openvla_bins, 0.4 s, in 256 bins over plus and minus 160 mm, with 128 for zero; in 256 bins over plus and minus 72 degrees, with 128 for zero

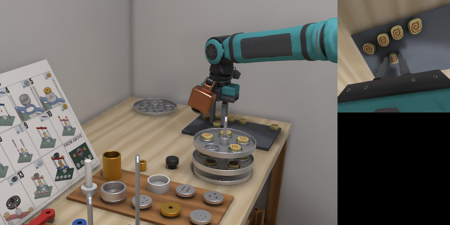R 154 24 1397, -2 93 36, 89 18 -42, 25. Camera 536, 2 -94 -35

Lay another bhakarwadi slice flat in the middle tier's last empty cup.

121 109 104 128 128 128 57
